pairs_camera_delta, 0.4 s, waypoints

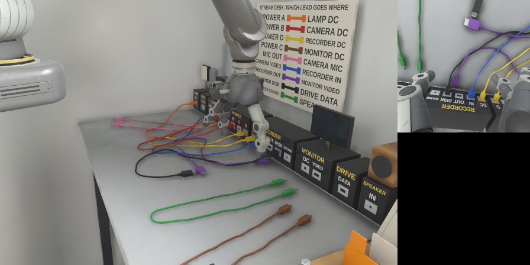R 113 13 925, 1 93 37, -55 -31 78, 129, tips 0 -79 176, 30 123 158, 0 74 178, -30 124 157. Base. Camera 1267, 0 -94 -34

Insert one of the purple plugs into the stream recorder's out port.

position x=+13 y=+21 z=+17 rotation rx=+1.3 ry=+2.1 rz=-1.4 grip=-28 thumb thumb_x=+0 thumb_y=+11 thumb_z=+0 index index_x=+0 index_y=+2 index_z=-1 middle middle_x=+0 middle_y=-19 middle_z=+0 ring ring_x=+0 ring_y=+0 ring_z=+0 | base forward=+0 left=+0 turn_left=+0.0
